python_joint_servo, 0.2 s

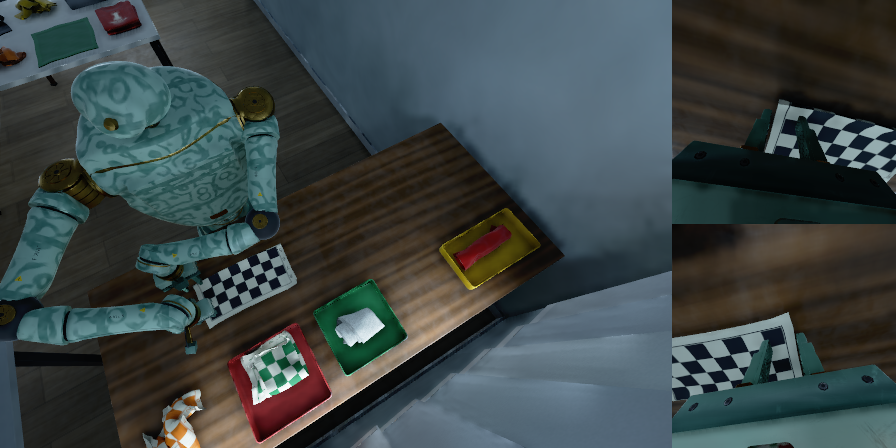R joints 104 37 -115 108 -113 81 46, 444 -168 49, -11 0 -99, -1 -100 0, 35. L joints 79 -18 -95 86 100 -112 142, 326 -169 47, 10 0 -99, -1 100 0, 35. Torso joints 255. Base. Camera 757 117 1005, -37 21 -91, 50 87 0
right.servo_j([1.809, 0.649, -2.010, 1.885, -1.968, 1.420, 0.809])
right.gripper.move(0.035)
left.servo_j([1.381, -0.321, -1.667, 1.502, 1.743, -1.956, 2.486])
left.gripper.move(0.035)
torso.move(0.255)
base.move(0.000, 0.000, 0.000)

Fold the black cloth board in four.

right.servo_j([1.783, 0.645, -2.019, 1.875, -1.993, 1.397, 0.824])
left.servo_j([1.354, -0.309, -1.674, 1.483, 1.718, -1.933, 2.450])
